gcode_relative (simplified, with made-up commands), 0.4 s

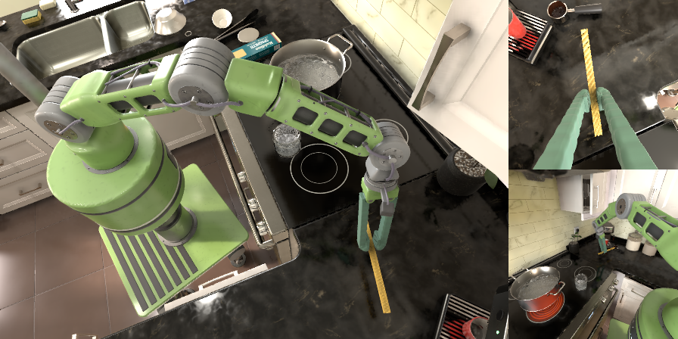R 506 -649 106, -19 -29 -94, -84 55 0, 14. Camera 199 -730 972, 19 47 -86, 80 -58 -14

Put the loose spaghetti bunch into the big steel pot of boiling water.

G91 G1 X23.8 Y56.4 Z38.5 A-0.8 B-1.7 C2.9 S7.8
